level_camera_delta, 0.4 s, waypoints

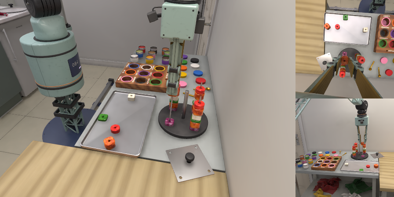R 85 319 512, 0 100 0, 26 0 97, 31. Camera 1365, 1 59 81, 100 -1 0

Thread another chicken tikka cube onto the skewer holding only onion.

R500570500500500500497
